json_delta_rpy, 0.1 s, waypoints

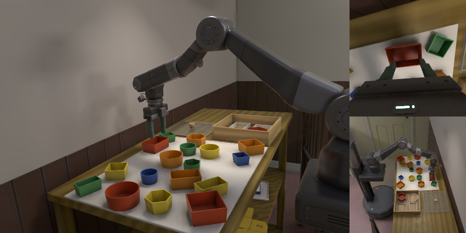R 757 -101 902, 0 -1 -100, -6 -100 1, 66. Base. Camera 70 786 1243, 54 -81 -24, -84 -54 -6

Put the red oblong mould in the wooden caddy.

{"arm": {"position": {"x": 12.1, "y": 9.2, "z": -15.0}, "rotation": {"roll": 0.3, "pitch": -0.2, "yaw": 1.5}}, "base": {"forward": 0.0, "left": -0.2, "turn_left": 0.0}}
